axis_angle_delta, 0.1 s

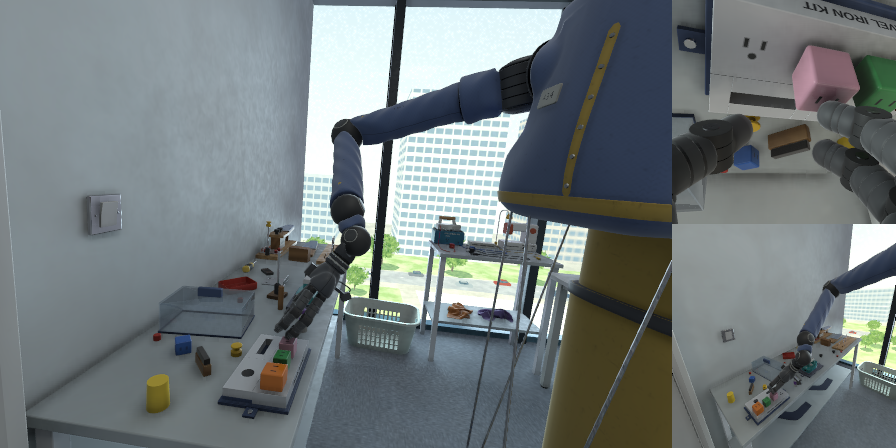R 683 -157 100, 61 9 -78, 1 99 12, 43, tips 0 -34 177, 15 32 177, -15 32 178. Base. Camera 700 582 464, -16 -98 -15, -99 15 7

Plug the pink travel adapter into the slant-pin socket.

position: -0.1 -0.2 -1.7; rotation: -0.98 0.15 0.14 0.8; gripper: 4.3; index: 0.0 0.0 0.2; middle: 0.0 0.0 0.0
base: 0.0 0.0 0.0
